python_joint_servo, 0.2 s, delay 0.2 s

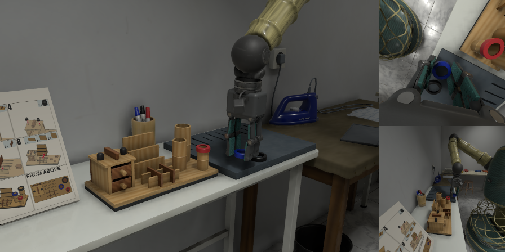R joints 124 19 55 127 -76 -55 0, 515 36 67, 2 0 -100, 100 7 2, 38. Torso joints 411. Camera 21 766 377, 65 -71 -28, -73 -68 2
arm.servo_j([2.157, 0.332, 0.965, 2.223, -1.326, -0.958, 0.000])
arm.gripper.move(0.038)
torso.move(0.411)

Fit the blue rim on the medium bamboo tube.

arm.servo_j([2.156, 0.289, 1.073, 2.093, -1.196, -1.063, -0.253])
arm.gripper.move(0.000)
torso.move(0.410)
